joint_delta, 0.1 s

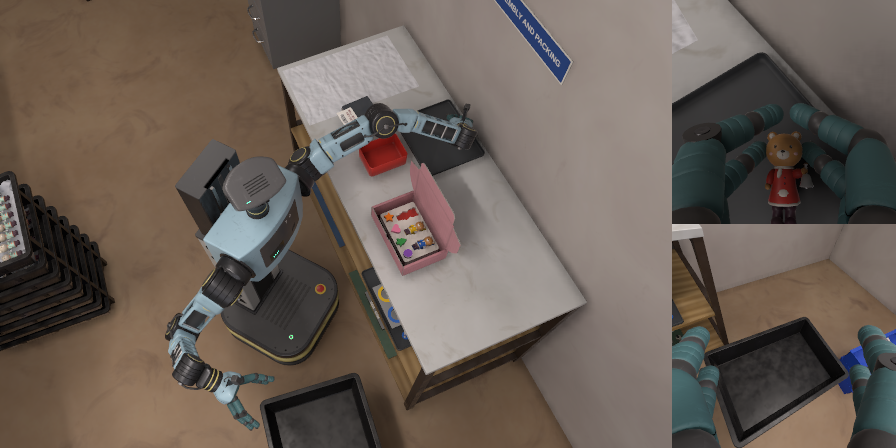R joints -29 24 79 141 88 -89 58, 318 -444 936, 84 13 -53, 27 -94 20, 112, tips 19 -66 131, 19 66 131, -19 66 131, -19 -66 131. L joints -55 127 3 55 -89 71 8, 390 760 849, -33 70 -64, 94 31 -14, 4, tips 19 12 128, 19 -8 127, -19 -21 131, -19 22 131. Torso joints 544. Base. Camera 668 -530 2519, -25 38 -89, 87 49 -3

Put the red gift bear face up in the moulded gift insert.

R500499501500501500499500 L675499434618467553505509t500508503i500488504m500501501r500498501 B500500500
